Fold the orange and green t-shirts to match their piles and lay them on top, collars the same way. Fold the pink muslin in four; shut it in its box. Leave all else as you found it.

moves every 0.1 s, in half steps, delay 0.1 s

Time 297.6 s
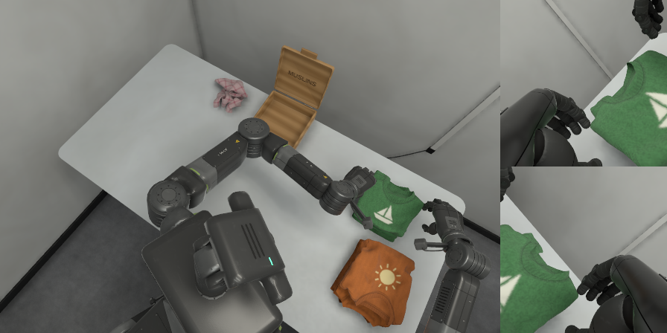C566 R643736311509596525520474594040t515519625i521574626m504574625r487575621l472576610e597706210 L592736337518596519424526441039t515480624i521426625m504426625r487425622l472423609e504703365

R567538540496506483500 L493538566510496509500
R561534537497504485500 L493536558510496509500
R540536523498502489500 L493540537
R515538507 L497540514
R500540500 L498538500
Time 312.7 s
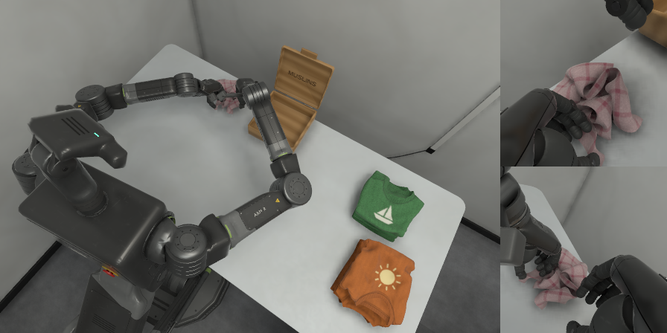C566 R494733420485599507488491599030t515524624i521570625m504570625r487570621l472572610e531705321 L469761438509599494444500417026t515473625i521433625m504433625r487432622l472430609e373711402

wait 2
L498500498i500500501
L498502498
L498502498
L498504500
L500504500
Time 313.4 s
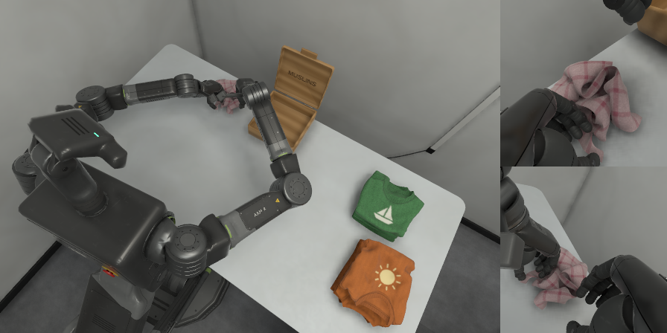C566 R494733420485599507488491599030t515524624i521570625m504570625r487570621l472572610e531705321 L469762438509599494444500417026t515473625i521432626m504433625r487432622l472430609e373711402

L500504498
L498506498
Li500499500m500499501
hold
Li500499499m500498501
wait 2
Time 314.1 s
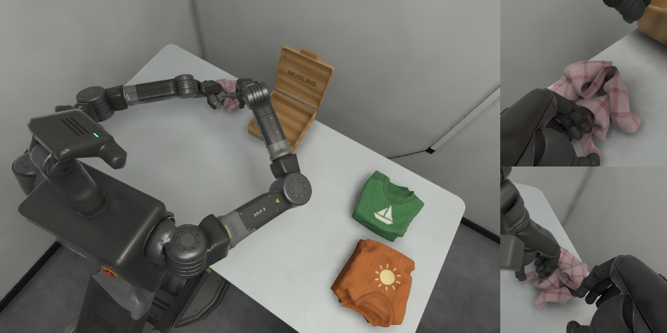C566 R494733420485599507488491599030t515524624i521570625m504570625r487570621l472572610e531705321 L469762438509599494444501417025t515473625i521433625m504434624r487432622l472430609e374712402

Lm500497502
Lt500498500i500500501m500500502r500502500l500502500
Lt500496499i500499500m500499501r500504500l500504500
Lt501489498i500503500m500501500r500505500l500505500
Lt501484495i500506498m500503499
Lt502485495i500507498
Lt502485494i499508497m500504499r500501500l501502500
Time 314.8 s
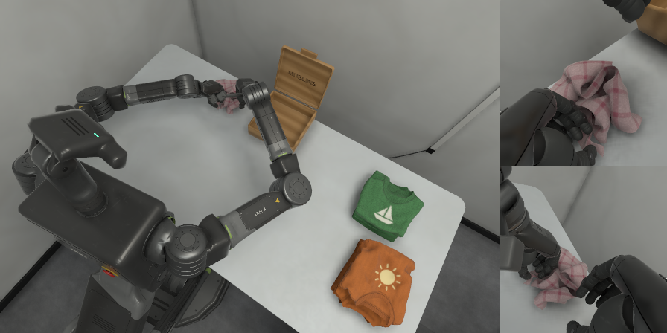C566 R494733420485599507488491599030t515524624i521570625m504570625r487570621l472572610e531705321 L469762438509599494444501417007t516459621i521437624m504437623r487437622l472435610e374712402

L498504498t501487495i499508498m500503499r500501500
Lt502485493i499509497m500504499
L497504497t502487494i500509497m500504499r500502500l500501500
Lt502488495i500509498l500502500
L497506497t501491496m500502500r500502500
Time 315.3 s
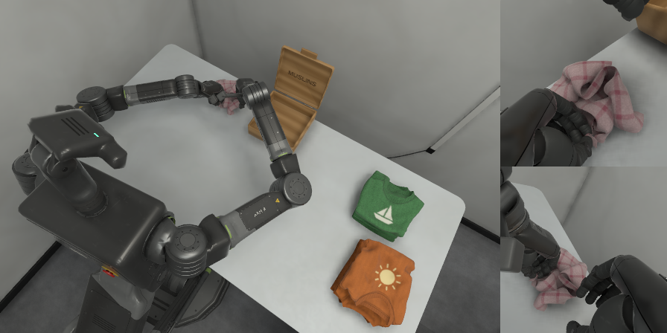C566 R494733420485599507488491599030t515524624i521570625m504570625r487570621l472572610e531705321 L469762438509599494444501417000t516453619i521439624m504442622r487439621l473438610e374712402

Lt501493498i500508499m500501501r500502500l500502500
Lt501492497r500502500l500502500
Li500509498m500502501r500502500
Lt501487495i499511497m500503500r500503500l500502500
Lt501486494i499512496m500503499
Lt502483492i499513496m500504499r500502500l500502500
L497506495t502481490i499515494m500505498
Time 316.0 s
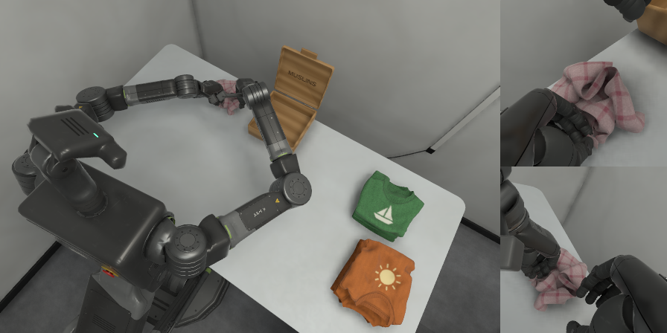C566 R494733420485599507488491599030t515524624i521570625m504570625r487570621l472572610e531705321 L469762438510599494444501417000t516453621i521440625m504444623r488444621l473441610e374712402

Lr500501500
L498506498t502480490i500516494r500501500l500501500
hold
Lm500505498r500501500l500501500
hold
Li498517494r500501500l500501500
Lt502480489
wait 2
L496496499
L495492497498502502500
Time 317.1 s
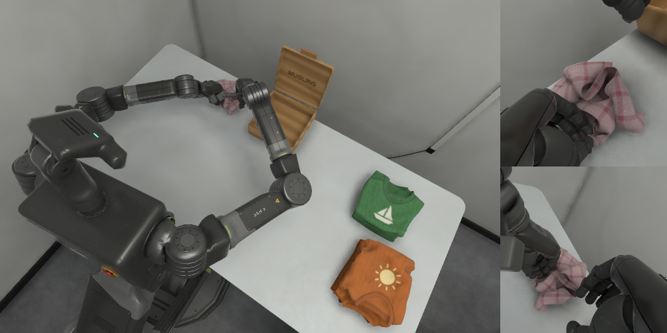C566 R494733420485599507488491599030t515524624i521570625m504570625r487570621l472572610e531705321 L470762438510599494444501417000t517453621i521439625m504446623r488446621l472444610e374712402

L494488499l500501500
L492482498500502502500t501486493i499514495m501502499r500501500
L485476503502510502500t500494498i499510498m501500501
L478476505500518500500t500495499i499509498
L473476508500524500500t500495498
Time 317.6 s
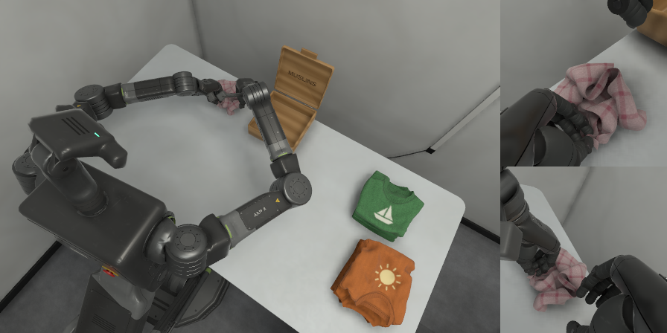C566 R494733420485599507488491599030t515524624i521570625m504570625r487570621l472572610e531705321 L467758438507599493440499420000t517454621i521440626m504446624r488446621l472445609e370709403

L471476510500526500500t500493497i500509497m500502499r500501500l500501500
L467480511500528500500t500492497
L460486513500532500500
L458490515500534500500
L455490516500536500500
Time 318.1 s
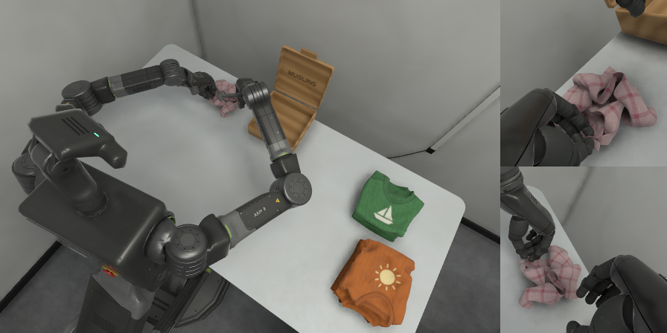C566 R494733420485599507488491599030t515524624i521570625m504570625r487570621l472572610e531705321 L458754442505600492421499438000t517454622i522440626m504446624r488447621l472446609e361706404

L458490515500536500500
L460490513502532500500
L473494508502520500500
L489496502
hold
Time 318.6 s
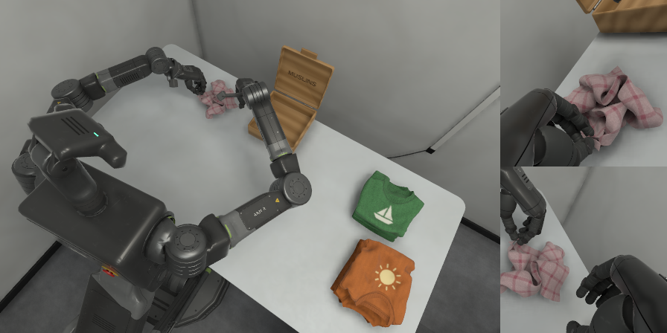C566 R494733420485599507488491599030t515524624i521570625m504570625r487570621l472572610e531705321 L449753445503600492408499460000t517454622i522440626m504446624r488447621l472446609e357706403

hold
hold
R470510504498498498500
R440522511497496497500i500499500m500499500r500499500
R423528513495494495500t500503500
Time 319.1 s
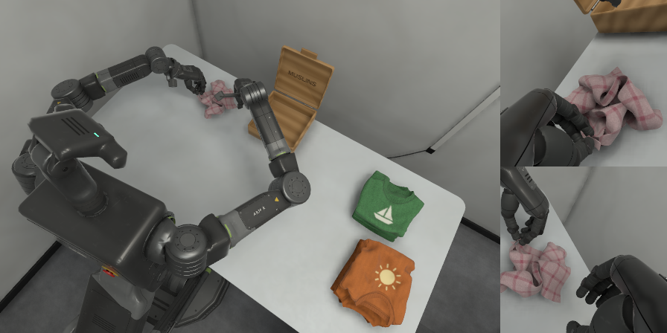C566 R488735421486599505487493599030t515524624i521569625m504569625r487570621l472572610e528706324 L450752445503600492408499460000t517454622i522440626m504446624r488447621l472446609e357705404

R429528515495494495500t500501500l500499500
R429528513495494495500t500503500
R427528512495494495500t500504499i500498500m500498500 L500498498500502500500
R429526513495494495500t499499500i500500501m501500500
R434528512495496497500
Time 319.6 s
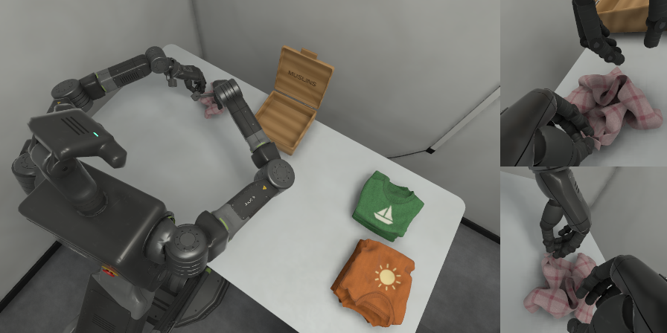C566 R470743425491600500481499598024t515528624i521568625m504568625r487569621l472571610e518709334 L450753445503600491408499461000t517454622i522440626m504446624r488447621l472446609e357705404

R453528508m500501500
R474526504
R489526504e491506504
R489528502
R496532501
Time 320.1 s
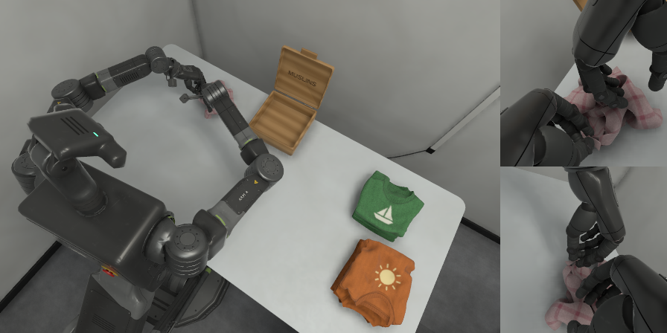C566 R462751427491600498480500598028t515525624i521569626m504569625r487569621l472571610e513711337 L450753445503600491408499461000t517454622i522440626m504446624r488447621l472446609e357706404

R498540498
R500544498
R500540498
R500524498
hold
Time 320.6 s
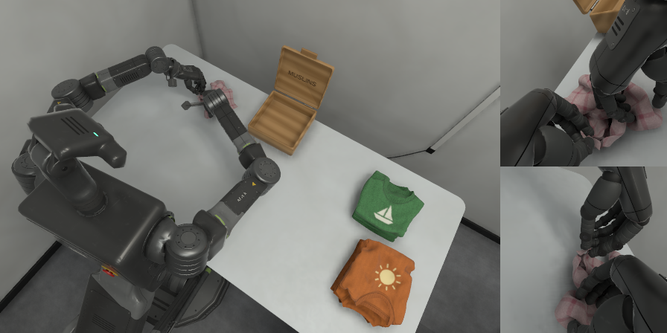C566 R462761427491600498480500598028t515525624i521569626m504568625r487569621l472571610e511716336 L450753445503600491408499461000t517454622i522440626m504446624r488447621l472446609e357706404

hold
R501500496
R500502498
R500502498
R498502498
hold
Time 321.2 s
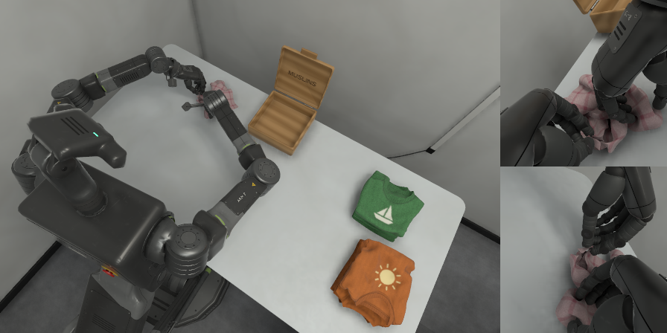C566 R462761427491600498480500598028t515525624i521569626m504568625r487569621l472571610e511716336 L450753445503600491408499461000t517454622i522440626m504446624r488447621l472446609e357706404

R500502498
hold
R501502496
Rm501501501
R500504498
hold
R499502496
hold
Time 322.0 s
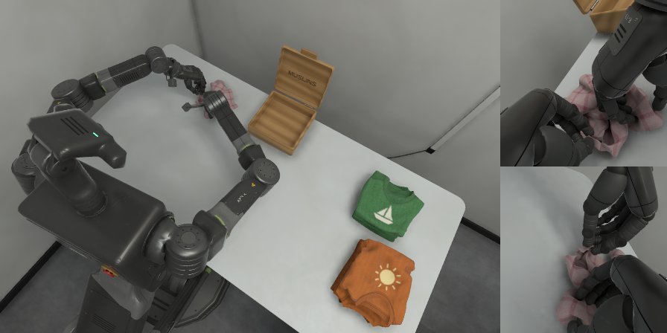C566 R462762427491600499480499598028t515525624i521569626m505567625r487569621l472571610e511716336 L450753445503600491408499461000t517454622i522440626m504446624r488447621l472446609e357706404

hold
Rt500501500i500497499m499500501r500499500l500498500
Rt500502500m499501501r500494500l500494500
R501504496t501507499i500495499m500499500r500493500l500493500
Rt500502500i500499500r500499500l500499500
R501506496t500505499i500498500m500499500r500497500l500498500
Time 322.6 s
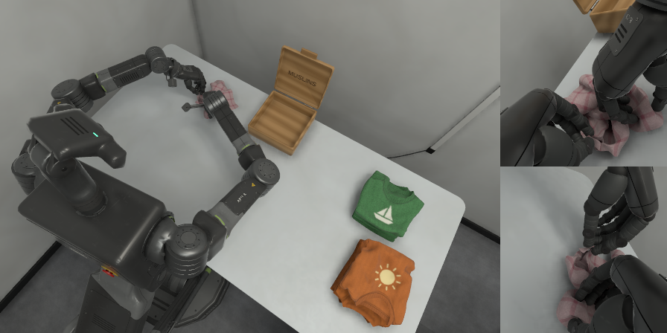C566 R462762427491600499480499598021t515530624i521564625m504567624r487564621l472565610e511716336 L450753445503600491408499461000t517454622i522440626m504446624r488447621l472446609e357706404

Rt501514496i500493498m500496499l500498500
Rt502523492i500488496m500494499
Rt502518493r500498500l500498500
R501504496t501508497i500495499m500496500r500497500l500497500
Rt500502500i500497500m500498501
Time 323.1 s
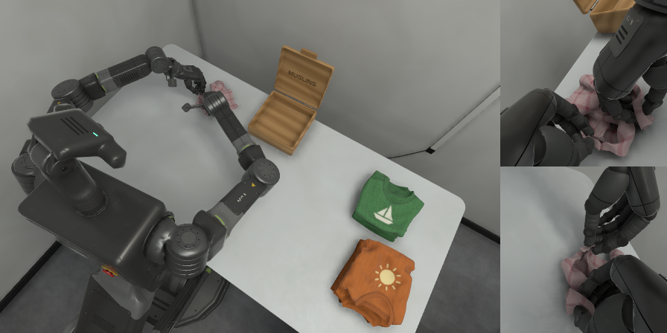C566 R462762427491600499480499598001t516543620i521558624m504560623r487559621l472562610e511717336 L450753445503600491408499461000t517454622i522440626m504446624r488447621l472446609e357706404

R501504496t500500501i500498500m500499501
R501506496t500498501i500499500r500498500l500498500
Rt500497501r500498500l500497500
Rt500497501
Rt500499501
Rt500507498i499496499m500499501
Rt502515494i499492497m500497500
Rt502521490i499488496m500495499r500499500
Rt503521490m500495499l500499500
Ri500487495m500495499
Rt503522489i500486494m500494499r500499501l500498500
Rr500498501
hold
Ri498485495m500494499
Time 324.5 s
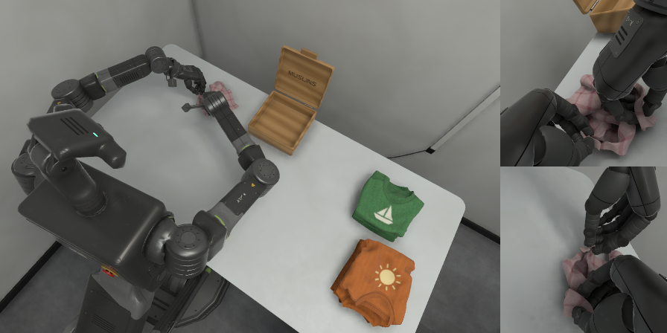C566 R461762427491600499480499598000t517542622i522556625m504556623r487553622l472556610e510717336 L450753445503600491408499461000t517454622i522440626m504446624r488447621l472446609e357706404

Rt502523489l500499500
Ri498485494
Rt502524488i498484493m501494498r500499500l500498500
Rm501493498r500498500
hold
Rt502525488
hold
R501504496 L500496498
R501498496l500499500 L500494498
R501492496 L500492498
R501486496500500500500 L500492498
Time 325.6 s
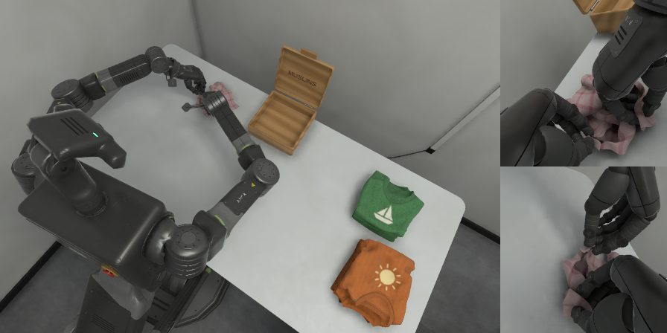C566 R462762427491600498480500598000t518542622i523556625m504556624r487551622l472554610e511716336 L450752445503600491408499461000t517454622i522440626m504446624r488447621l472446609e357705404

R505474495500502498500i496483493m501492497 L495486495502498500500
R510462492501506496500 L490478490504498501500e485484503
R514454491501508494500 L485472486505498503500
R516452491501508494500r500499500 L485470484505498503500
R518452492499510494500m500493497 L485470484505496503500
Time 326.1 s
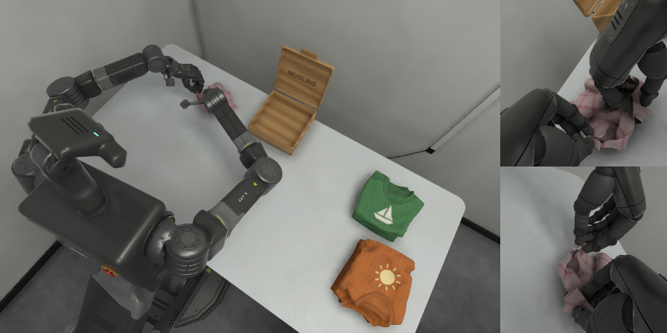C566 R464754426494600499484500599000t517543622i518558625m505555624r487551622l472553610e513713336 L447748444502600494409499459000t517454622i522440626m504446624r488447621l472446609e353702404

R516454491499510494500t502525488 L487472485506496501500
R514454491499510494500i502481492 L487472487506498501500
R516452491501508494500l500499500 L487470487505498503500
R516448485501506494500t502525487i500480492m501492496 L487460485504498501500
R516442473503504497500r500499500e525472491 L488448481502500498500
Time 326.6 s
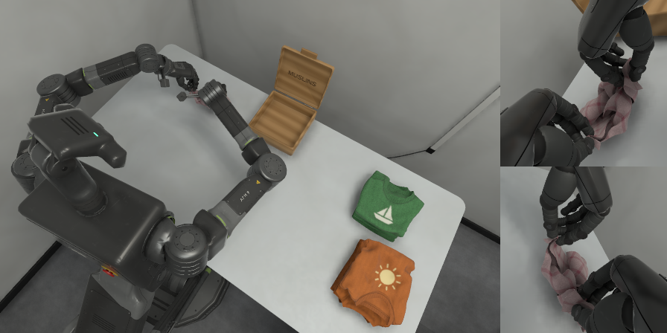C566 R468742424500600500493500600000t518545622i523558626m504552624r487551622l472553610e516707336 L443741441500600499410500457000t517454622i522440626m504446624r488447621l472446609e348699404

R514438466504502499500i498479492l500499500 L488438479503500497500
R514436464504500501500m500495498 L490436479503500497500
R512436464504498501500 L490436479501500496500
R514436464504498501500i492482492m500495498r500499500 L490436481501500496500
R514436464504500501500t501522488i490485493l500499500 L488438481501500496500
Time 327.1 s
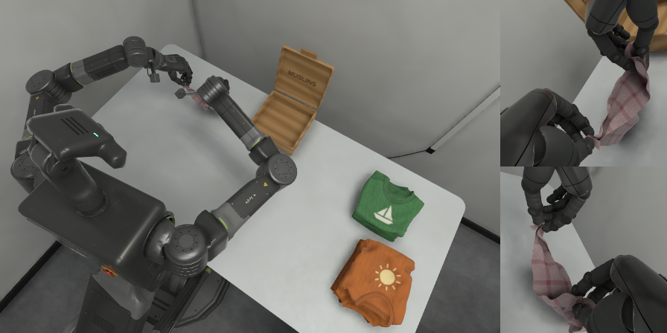C566 R472726416500600504493496600000t518547621i530554625m504552624r487550622l472551610e524701332 L440725436504600501410504456000t517454622i522440626m504446624r488447621l472446609e343693403

R514436464504500501500i491484493 L488434481503500497500e486472499
R514436464504500501500i495482492 L488436479503500497500e486470499
R512436464504500501500 L491436477503500497500
R512434466506500499500m501493497 L490436481501500494500
R513432470506500499500e517466488 L492432482501500494500
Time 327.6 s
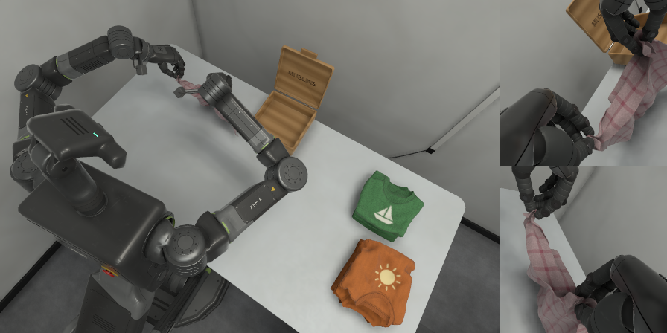C566 R475710407500600508494492599000t516548621i526556626m504553624r487549622l472551610e529694328 L438709431507600504410508456000t517454622i522440626m504446624r488447621l472446609e339687403

R513432472506500501500e515464487 L494430482503500495500
R511432472506500501500 L494430482503500495500
R511432472506500501500 L493430484503500495500
R511430472506500499500 L494432482503500495500
R510430474506500499500 L494432482503500495500
